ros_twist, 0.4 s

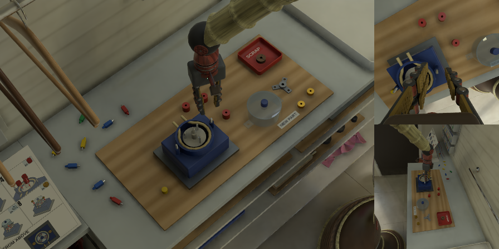R 618 285 183, 0 0 -100, -54 -84 0, 34. Camera -20 1000 1563, 39 -38 -84, -76 -64 -7

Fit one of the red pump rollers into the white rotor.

twist: {linear: {x: 0.009, y: -0.160, z: -0.146}, angular: {x: 0.01, y: 0.01, z: 0.45}}
gripper: {position: 0.034}
